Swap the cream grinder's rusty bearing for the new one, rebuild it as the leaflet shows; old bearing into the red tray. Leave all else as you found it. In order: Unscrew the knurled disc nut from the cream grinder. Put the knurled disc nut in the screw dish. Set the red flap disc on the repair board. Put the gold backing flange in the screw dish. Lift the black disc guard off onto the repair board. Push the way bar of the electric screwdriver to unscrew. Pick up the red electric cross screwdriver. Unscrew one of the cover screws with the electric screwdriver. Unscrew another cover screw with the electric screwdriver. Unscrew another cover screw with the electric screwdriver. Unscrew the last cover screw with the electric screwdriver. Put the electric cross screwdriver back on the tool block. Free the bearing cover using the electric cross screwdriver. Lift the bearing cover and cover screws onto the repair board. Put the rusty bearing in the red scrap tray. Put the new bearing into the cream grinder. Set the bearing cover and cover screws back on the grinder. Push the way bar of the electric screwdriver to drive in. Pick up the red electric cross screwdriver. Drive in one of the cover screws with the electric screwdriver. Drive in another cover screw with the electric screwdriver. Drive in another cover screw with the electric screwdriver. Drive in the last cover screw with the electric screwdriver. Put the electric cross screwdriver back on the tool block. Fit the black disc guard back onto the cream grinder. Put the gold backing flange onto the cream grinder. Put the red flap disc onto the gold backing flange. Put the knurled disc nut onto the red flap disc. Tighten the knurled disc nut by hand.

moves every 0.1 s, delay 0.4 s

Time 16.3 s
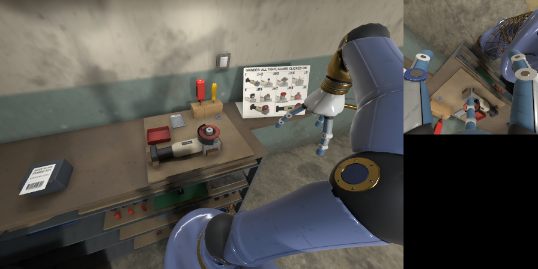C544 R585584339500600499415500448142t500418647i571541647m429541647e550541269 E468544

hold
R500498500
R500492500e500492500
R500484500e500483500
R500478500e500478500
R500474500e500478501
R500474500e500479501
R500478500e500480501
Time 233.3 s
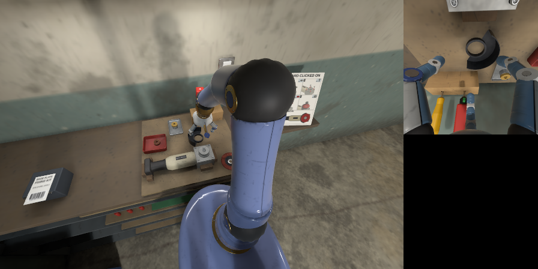C552 R499646379492594533405483527108t500438647i554531647m446531647e521536297 E486552

R503502508
R505504516
R507505522
R506504522
R503502518
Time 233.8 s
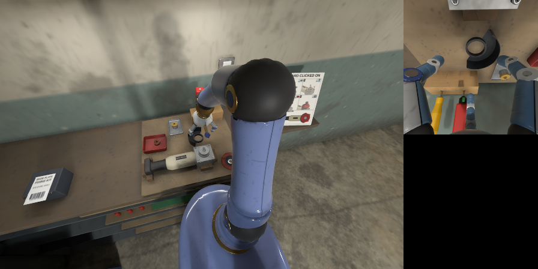C552 R499646379492594533405483527109t500437647i554531647m446531647e520536298 E486552

R501501514
R500500510
R499500507
R499499507
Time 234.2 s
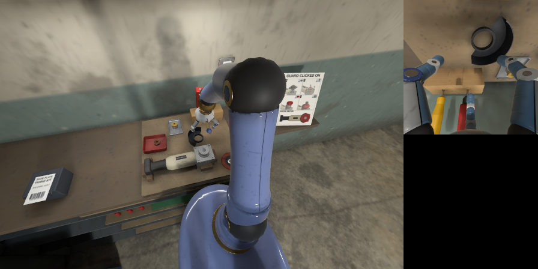C552 R502648388492594533405483527109t500437647i554531647m446531647e521539305 E486552

R499500507m498502500
Rm496503500
Rm496502500
Rm498501500
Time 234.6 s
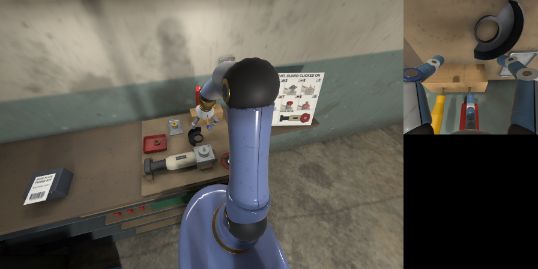C552 R502648393492594533405483527107t500437647i554531647m449529647e520540308 E486552

Rm499500500
R500499499
R501499493
R502498488500499499500t500501500i499500500m501499500
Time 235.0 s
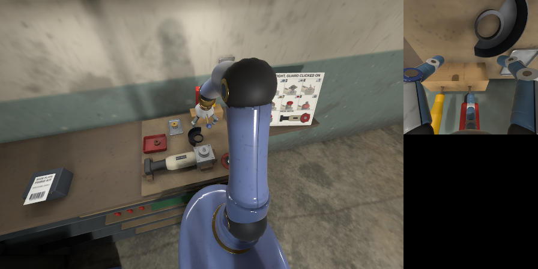C552 R502648394492594533405483527109t500437647i554531647m446532647e520541309 E486552

R502493489498492497500t500504500i496498500m504498500
R502489493495484494500t500502500i499499500m501499500
R502485499492478492500t500503500i496498500m504498500
R501483503491474491500t500512500i485491500m515491500
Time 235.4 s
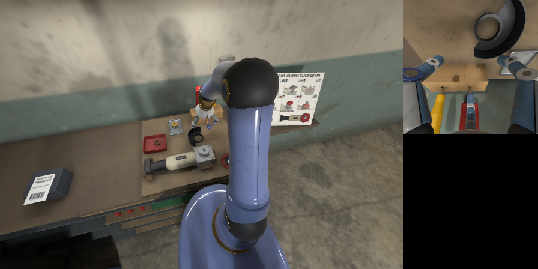C552 R502647390493594533404484525109t500438647i554531647m446531647e520540307 E486552

R501483506491472491500t500503500i497498500m504498500
R500484508492473493500t500501500i499499500m502499500
R499486511495474495500t500499500
R498488513498475496500i499499500m501499500
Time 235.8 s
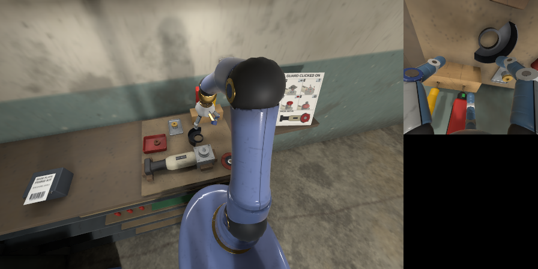C552 R503640390495598520400497492089t500446647i544526647m455526647e522540307 E486552

R497489514499475496500t500504500
R496491516499476497500t500506500i492495499m509495499
R495493521498481498500t500518498i477487495m523487495
R494493526497487498500t500503500i498499500m502499500
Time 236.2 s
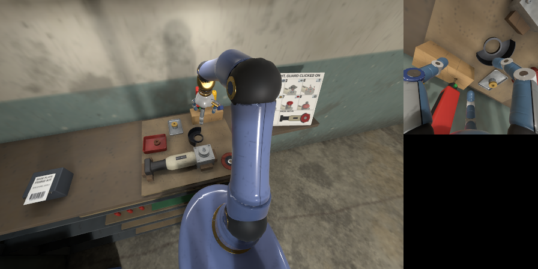C552 R503635394497599512409502459091t500445647i546526647m454526647e524543313 E486552

R492495532496494499500t500503500i499500500m500500501
R491499535496500499500t500498501i506504502m493504502
R493505529496502499500
R495509521497502499500t500502500i500500501m501500500
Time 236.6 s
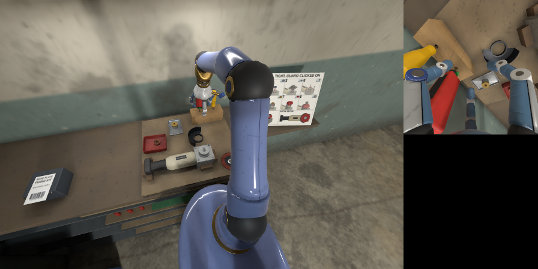C552 R500631404498600507426503433066t500456646i534520646m466520646e524549322 E486552

R497513513499503500500t500503499i495497499m505497499
R499514507499503500500t500502500i498499500m502499500
R500509502t500505500i495497500m504497500
Ri496498500m504498500
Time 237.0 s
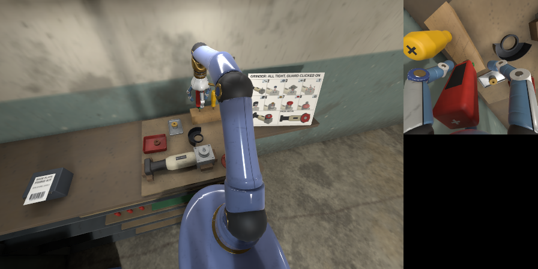C552 R498633415500600501424500435070t500457647i537521647m463521647e520563336 E486552

Rt500505500i496497500
Rt500505500i495497500m504498500
Rt500505500m504498500
Rt500505500i496498500m504498500
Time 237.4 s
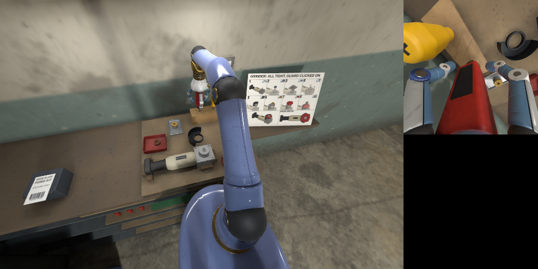C552 R498636416500600500423500436059t500462646i532519647m468519647e519567338 E486552

Rt500499500i495498500m504498500
Rt500499500i495498500m504498500
Ri496497500m504497500
Rt500501500i499499500m501499500
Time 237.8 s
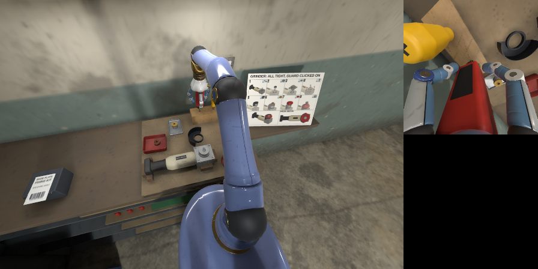C552 R498636416500600500423500436050t500466647i528516647m472517646e519567338 E486552

Rt500514496i483490492m516491493
Rt500527489i469483481m531483482
R500500500t500534483i461478471m539478472
hold
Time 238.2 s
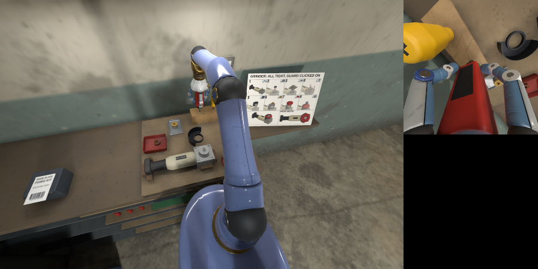C552 R498636416500600500423500436047t500465647i525514647m474515647e519567338 E486552

hold
Rt500531485m536476473
R500498500
R499491500
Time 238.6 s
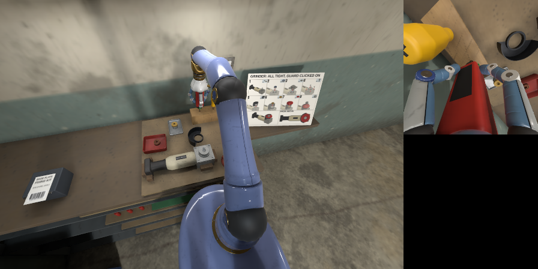C552 R498637416500600500423500436040t500469645i523513646m477515646e519567338 E486552

R499482500
R499473500
R500468500501500500500
R500464499
R501462495501501501500i462480473
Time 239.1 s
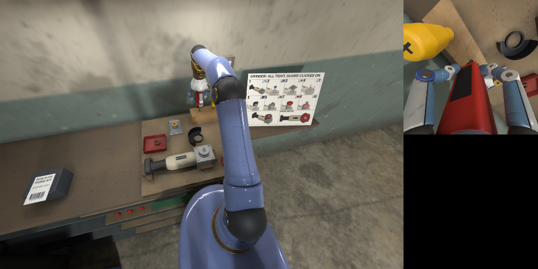C552 R498633416500600500423500436040t500469645i523512646m477515646e519566338 E486552

R504468481501511501500
R508478465500523500500
R510489453499532500500
R511497449499537500500
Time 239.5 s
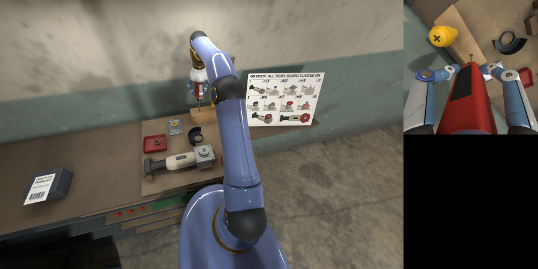C552 R498617414499600501421500438040t500469645i522513646m476515646e518565336 E486552

R512500447499539500500
R512500446499540500500
R511500446498540500500
R511500447498539500500
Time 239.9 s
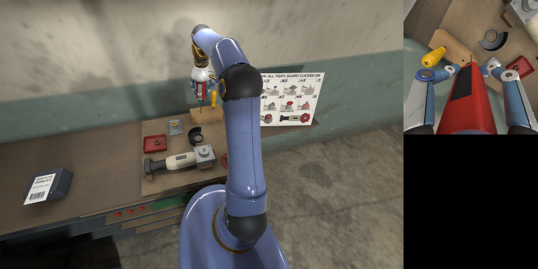C552 R501614397500600502403500476040t500469645i522513646m476515646e522546317 E486552

R511500449498538500500
R511500452498536500500
R509500461498529500500
R507500472498521500500
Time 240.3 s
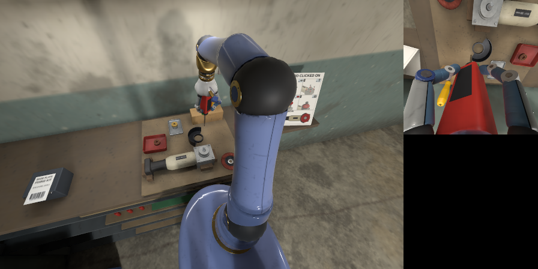C552 R506615374500600502406499534040t500469645i522513646m476515646e524535295 E486552

R503499485499511500500i462481473m536475473
hold
hold
R500499501499500500500
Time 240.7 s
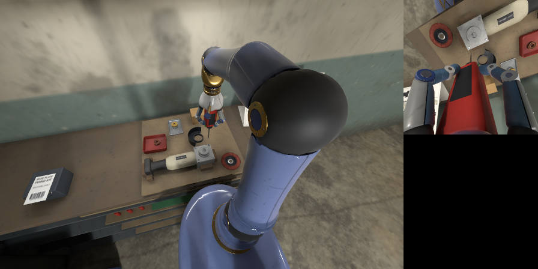C552 R510615357500600501429499571040t500469645i522513646m476515646e526531280 E486552

hold
hold
hold
R500508498
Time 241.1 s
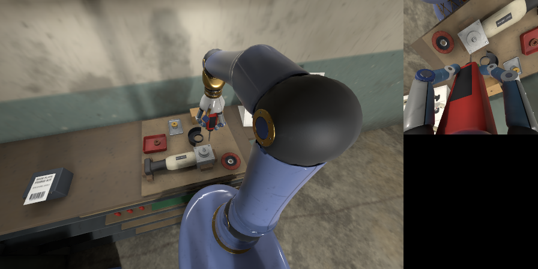C552 R510615356500600501432499573040t500469645i522513646m476514646e526531279 E486552

R500515496
R500514497
R500510499
R500508499
R500507500
